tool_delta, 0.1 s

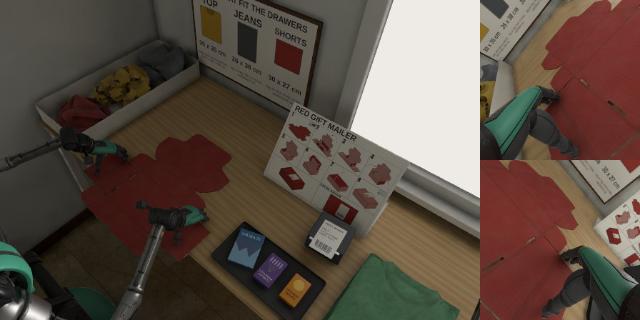R -165 1056 608, 0 100 -9, 49 8 87, 96, tips 15 -12 123, 21 106 124, 4 108 125, -13 107 122, -28 104 102. L -483 1056 883, -9 100 0, -79 -7 -61, 96, tips 15 12 123, 21 -105 124, 4 -107 125, -13 -107 122, -28 -104 102. Base. Camera 1854, 1 76 65, 100 -1 0

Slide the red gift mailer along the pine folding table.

R497497503501500498500t500500500i500500500m499494501r500500500l500500500 L505509502498500498500t500500500i500499500m501503501 B500500500
